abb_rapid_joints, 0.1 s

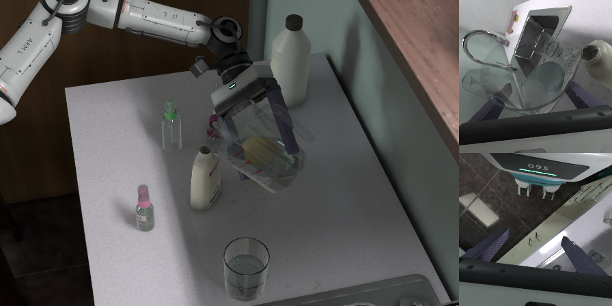R joints 149 8 -100 83 -32 97 -106, 305 17 1233, 0 0 -100, 0 100 0, 128. L joints 42 110 -65 74 -3 63 -153, 417 602 1050, 75 -47 -46, -61 -22 -76, 115. Torso joints 346. Camera 903 -213 2063, -40 56 -72, 80 60 2
T_ROB_R: MoveAbsJ [149.3,7.9,-100.0,83.1,-31.9,97.4,-106.3], vmax, fine, tool0;
T_ROB_R: g_MoveTo 128.0;
T_ROB_L: MoveAbsJ [42.0,110.2,-65.0,74.0,-2.7,63.2,-153.4], vmax, fine, tool0;
T_ROB_L: g_MoveTo 115.3;
Set_torso [346.5];

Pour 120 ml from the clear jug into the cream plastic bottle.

T_ROB_R: MoveAbsJ [149.3,8.1,-100.0,83.3,-31.9,97.3,-106.3], vmax, fine, tool0;
T_ROB_L: MoveAbsJ [41.2,111.9,-64.4,76.5,-2.6,59.5,-150.2], vmax, fine, tool0;
T_ROB_L: g_MoveTo 105.4;
